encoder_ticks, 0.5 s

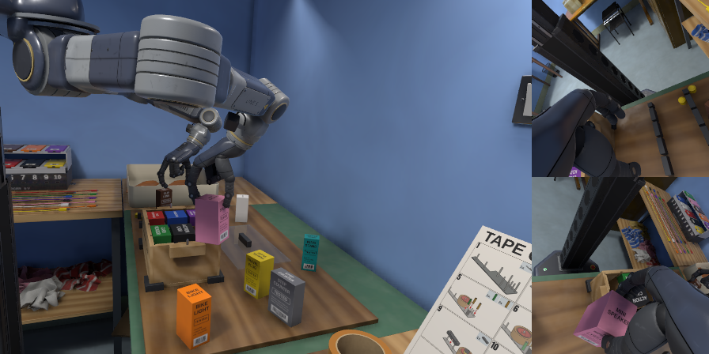R joints 55 90 -97 98 122 -87 -97, 355 -193 242, 4 -5 -100, -74 67 -6, 51, tips 15 13 124, 24 79 125, 6 79 126, -10 42 56, -22 41 51. L joints 54 83 -107 89 111 -97 -130, 348 258 167, 1 0 -100, 97 26 0, 62, tips 15 -8 125, 23 -85 125, 7 -85 125, -10 -40 66, -21 -40 59. Torso joints 670. Base. Camera 172 -905 462, 38 90 -22, 92 -38 8
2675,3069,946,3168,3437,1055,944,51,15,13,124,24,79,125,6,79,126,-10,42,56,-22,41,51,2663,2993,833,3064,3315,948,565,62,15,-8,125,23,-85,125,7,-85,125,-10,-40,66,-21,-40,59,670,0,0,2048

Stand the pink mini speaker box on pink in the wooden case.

2419,3079,940,3212,3387,1020,890,36,15,25,123,24,73,125,6,73,124,-10,42,56,-21,41,52,2833,3006,808,2989,3291,915,429,63,15,-8,125,23,-86,125,7,-85,125,-10,-40,65,-21,-40,59,671,0,0,2048
